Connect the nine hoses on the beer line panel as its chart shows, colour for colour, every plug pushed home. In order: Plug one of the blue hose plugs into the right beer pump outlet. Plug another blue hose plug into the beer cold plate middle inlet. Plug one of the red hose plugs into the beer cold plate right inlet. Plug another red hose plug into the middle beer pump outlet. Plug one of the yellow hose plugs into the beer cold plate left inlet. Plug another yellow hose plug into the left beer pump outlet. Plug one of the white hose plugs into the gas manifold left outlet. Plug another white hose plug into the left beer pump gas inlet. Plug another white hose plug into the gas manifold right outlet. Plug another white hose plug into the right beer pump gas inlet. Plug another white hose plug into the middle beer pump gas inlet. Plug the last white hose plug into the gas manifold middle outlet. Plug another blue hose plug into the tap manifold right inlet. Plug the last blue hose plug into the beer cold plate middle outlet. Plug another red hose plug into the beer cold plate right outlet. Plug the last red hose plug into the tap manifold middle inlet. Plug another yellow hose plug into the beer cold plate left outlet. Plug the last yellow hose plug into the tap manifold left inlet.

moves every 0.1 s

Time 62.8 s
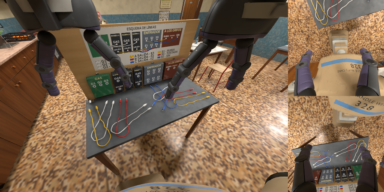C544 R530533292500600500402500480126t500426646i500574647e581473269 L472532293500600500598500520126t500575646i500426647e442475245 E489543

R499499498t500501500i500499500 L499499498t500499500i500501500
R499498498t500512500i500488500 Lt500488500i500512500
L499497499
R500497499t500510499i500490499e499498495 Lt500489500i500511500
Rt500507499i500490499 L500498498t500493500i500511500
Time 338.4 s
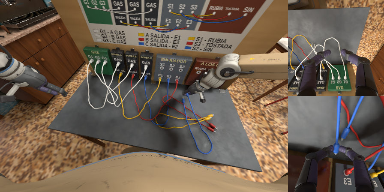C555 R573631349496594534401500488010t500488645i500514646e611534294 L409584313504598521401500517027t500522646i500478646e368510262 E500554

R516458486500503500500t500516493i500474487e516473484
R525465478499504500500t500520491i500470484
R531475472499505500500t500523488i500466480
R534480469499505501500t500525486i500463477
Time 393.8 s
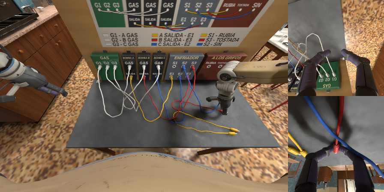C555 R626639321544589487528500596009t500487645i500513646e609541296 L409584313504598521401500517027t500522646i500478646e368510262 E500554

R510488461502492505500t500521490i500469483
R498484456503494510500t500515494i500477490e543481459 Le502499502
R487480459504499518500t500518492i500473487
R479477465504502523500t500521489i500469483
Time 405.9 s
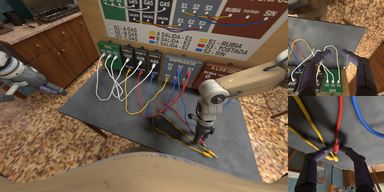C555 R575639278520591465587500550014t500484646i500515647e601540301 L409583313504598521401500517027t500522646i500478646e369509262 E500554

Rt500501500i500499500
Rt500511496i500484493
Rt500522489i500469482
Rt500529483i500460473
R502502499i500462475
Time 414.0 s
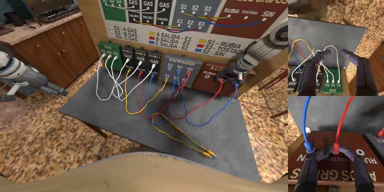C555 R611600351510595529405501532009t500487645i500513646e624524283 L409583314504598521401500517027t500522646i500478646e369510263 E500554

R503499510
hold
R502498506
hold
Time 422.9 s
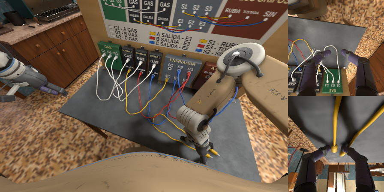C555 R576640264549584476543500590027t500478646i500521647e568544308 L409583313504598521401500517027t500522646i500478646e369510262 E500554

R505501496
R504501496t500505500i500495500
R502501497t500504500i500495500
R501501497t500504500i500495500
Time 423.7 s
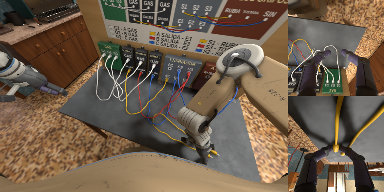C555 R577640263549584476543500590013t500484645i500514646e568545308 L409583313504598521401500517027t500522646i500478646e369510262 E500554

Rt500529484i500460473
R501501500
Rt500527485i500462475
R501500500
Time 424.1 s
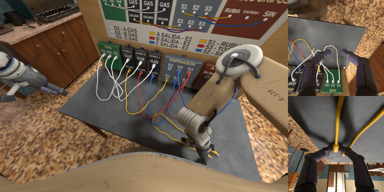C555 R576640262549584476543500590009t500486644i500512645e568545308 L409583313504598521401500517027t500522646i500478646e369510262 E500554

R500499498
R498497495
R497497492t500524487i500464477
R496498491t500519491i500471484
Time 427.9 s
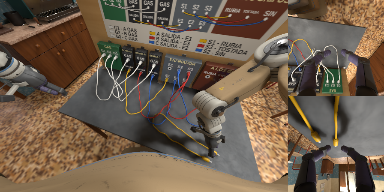C555 R585634267544583467560500580026t500478646i500521647e588538306 L409583313504598521401500517027t500522646i500478646e369510262 E500554

R503516498
R501509498
R501503498
R501501499
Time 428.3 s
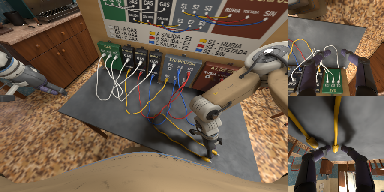C555 R586639267545583467559500581026t500478646i500521647e587543306 L409583313504598521401500517027t500522646i500478646e369510262 E500554

hold
Ri500501500
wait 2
R500501499t500505500i500495500
R499502499
hold
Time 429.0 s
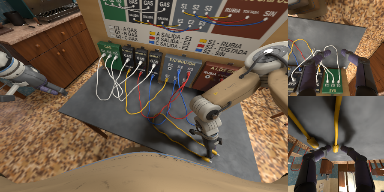C555 R586639267545583467559500581022t500480646i500519647e587543306 L409583313504598521401500517027t500522646i500478646e369510262 E500554

Rt500505500i500495500
R500503500t500505500i500495500
Rt500505500i500495500
R501503500t500506500i500495500
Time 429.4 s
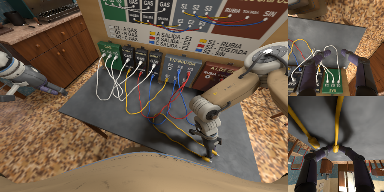C555 R586639266545583466559501581015t500483647i500514647e587543306 L409583313504598521401500517027t500522646i500478646e369510262 E500554

R501503500t500504500i500499500
Rt500512495i500484493
Rt500523488i500469482
Rt500531482i500459472
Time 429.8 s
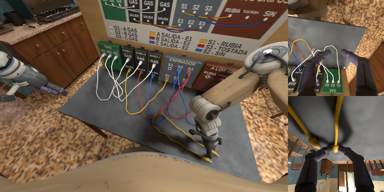C555 R585640266544583466559501581011t500485646i500512646e587543306 L409583313504598521401500517027t500522646i500478646e369510262 E500554

Ri500461473
R501501501
R501493501t500528484
R501484501501502500500i500460473
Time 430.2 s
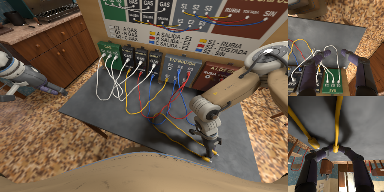C555 R585639267544583467559500581009t500486645i500512646e587542306 L409583313504598521401500517027t500522646i500478646e369510262 E500554

R499471503501507500500t500526486i500463476
R496463508501513500500t500520490i500470483
R492461516500523500500t500514494i500478490
R488462523499531500500t500517492i500474486
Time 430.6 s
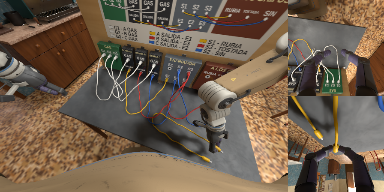C555 R583625270537584460574499567010t500485645i500512646e595528303 L409583313504598521401500517027t500522646i500478646e369510262 E500554

R484466527499534500500t500521490i500470483e520471486
R481468530500536500500t500524488i500467480
R479470530500536500500t500526486i500463476
R478471530500536500500t500528484i500460473
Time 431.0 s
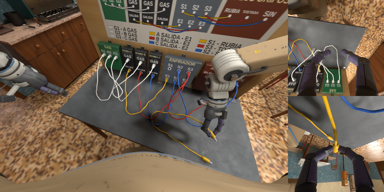C555 R574612282513584447597500523010t500486645i500512646e603519297 L409584313504598521401500517027t500522646i500478646e368510262 E500554

R479473529500535500500
R479473529500535500500
R479474529499536500500
R480477528500536500500
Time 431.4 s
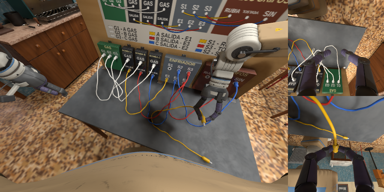C555 R564601295485584447596499472009t500486645i500512646e607517294 L409583313504598521401500517027t500522646i500478646e368510262 E500554

R482481527500536500500
R483484527500536500500
R484488525500535501500
R484491524501535500500
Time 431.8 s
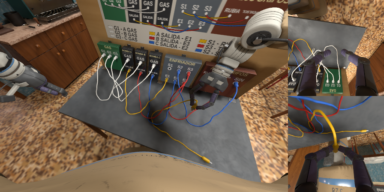C555 R556594307461584462569499428009t500486645i500512646e614520289 L409583313504598521401500517027t500522646i500478646e368510262 E500554

R484491524501536500500
R483491524500536500500e514508490
R483491524500536501500
R483492525501536500500
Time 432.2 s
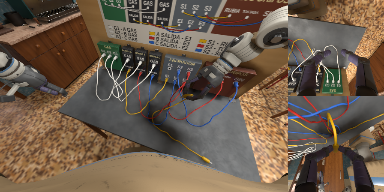C555 R548591319448584486524499403009t500486645i500512646e620524285 L409583313504598521401500517027t500522646i500478646e368510262 E500554

R484492524501536500500
R485493523500536500500
R487496522500535501500
R488499522501536501500t500525487i500463476
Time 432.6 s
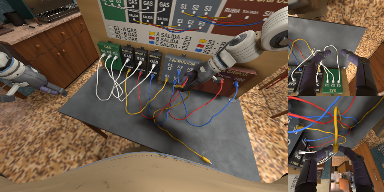C555 R543589329447584510479499402009t500486645i500512646e621526285 L409583313504598521401500517027t500522646i500478646e368510262 E500554

R491502521501536500500t500528484i500460472e489497510
R492503521501536500500
R492504521500536500500
R493505521500535500500
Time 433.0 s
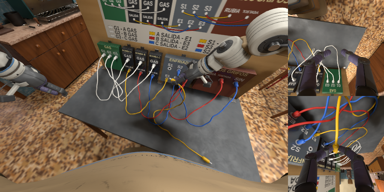C555 R539590340461584538428498430009t500486645i500512646e614524291 L409583313504598521401500517027t500522646i500478646e368510262 E500554

R493505521500535499500
R493505521500536499500
R492504521501536499500e446489523
R493505523501536499500e439483518
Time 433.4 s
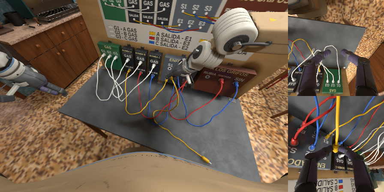C555 R536593350485584552403498475009t500486645i500512646e596521301 L409583313504598521401500517027t500522646i500478646e368510262 E500554

R495507526500536499500e435484513
R498510529500534499500e436493509
R502511529501528499500e446499505
R506511525501520500500
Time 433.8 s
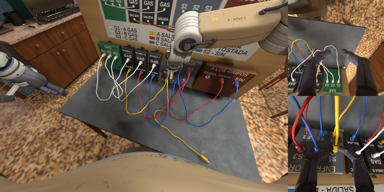C555 R535597363511584553402499521009t500486645i500512646e572517304 L409584313504598521401500517027t500522646i500478646e369510262 E500554

R507508517501513500500
R505505509500506500500
R503502504500502499500t500525486i500462475
R502501501t500520491i500470482
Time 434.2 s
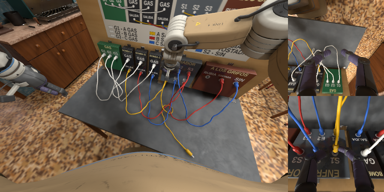C555 R537600368517584551406499533009t500486645i500512646e566520305 L409583313504598521401500517027t500522646i500478646e369510262 E500554

Rt500514495i500478489
R502499499t500512495i500480490
Rt500513495
hold
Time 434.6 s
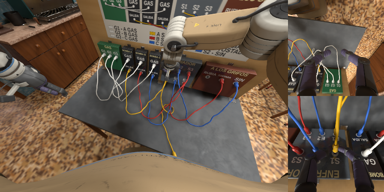C555 R537600368518584551406499533010t500485646i500512646e566521305 L409583313504598521401500517027t500522646i500478646e369510262 E500554

hold
hold
hold
R501498498
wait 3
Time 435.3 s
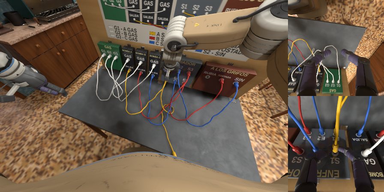C555 R537600368518584551406499533010t500484646i500512646e566521305 L409583313504598521401500517027t500522646i500478646e369510262 E500554

R503498502499500501500
R504497506497500501500
R504498506
R503500504
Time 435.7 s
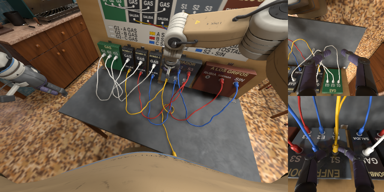C555 R538600371517585549406500533010t500484646i500512646e565521305 L409583313504598521401500517027t500522646i500478646e369510262 E500554

R502500503
R502499502
R502499501
R502499501t500516493i500479489
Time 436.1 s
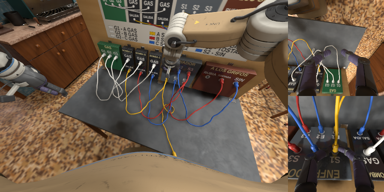C555 R538600372517586549406500533010t500484646i500512646e565522306 L409583313504598521401500517027t500522646i500478646e369510262 E500554

Rt500519491i500475486
Rt500522489i500471483
Rt500524488i500467480
R502499500t500527486i500464477
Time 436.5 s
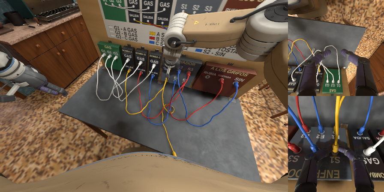C555 R538600372517586549406500533010t500485646i500511646e565522306 L409583313504598521401500517027t500522646i500478646e369510262 E500554

Rt500529484i500461473
R503499502
R504499504
R504498506
R505498507
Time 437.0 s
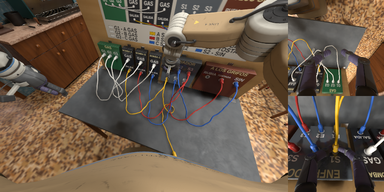C555 R539600373517586549406500533009t500485645i500511645e564522306 L409583313504598521401500517027t500522646i500478646e369510262 E500554

R505498507
R505498508
R506498510
R506498512
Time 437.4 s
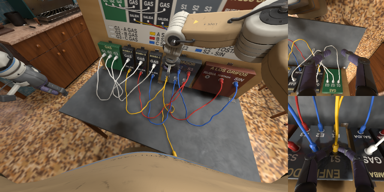C555 R539600375517586548406500533009t500485645i500511645e564523307 L409583314504598521401500517027t500522646i500478646e369510263 E500554

hold
R504498505
hold
R504497505
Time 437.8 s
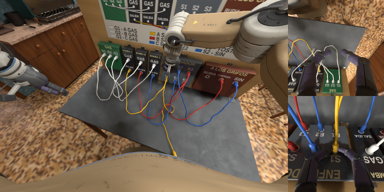C555 R539601376517586548406500533009t500485645i500511645e564523307 L409584314504598521401500517027t500522646i500478646e369509263 E500554

hold
hold
R503497502t500521490i500471484
R502497499t500506498i500491497
Rt500499500i500501500
